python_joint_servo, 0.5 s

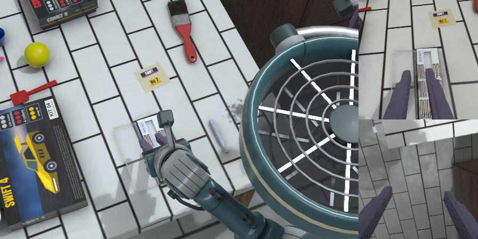R joints 92 6 -74 79 -91 105 -2, 348 0 225, 1 2 -100, 96 -26 0, 80. L joints 9 11 37 105 28 -83 148, 394 386 65, 68 0 -74, 0 -100 0, 22. Torso joints 305. Camera -54 560 1058, 42 -22 -88, -39 -92 4
right.servo_j([1.611, 0.108, -1.296, 1.381, -1.584, 1.832, -0.027])
right.gripper.move(0.080)
left.servo_j([0.153, 0.195, 0.651, 1.833, 0.485, -1.445, 2.584])
left.gripper.move(0.022)
torso.move(0.305)

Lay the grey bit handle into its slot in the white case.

right.servo_j([1.611, 0.108, -1.295, 1.382, -1.584, 1.832, -0.025])
left.servo_j([0.079, -0.116, 0.441, 2.082, 0.184, -1.436, 2.691])
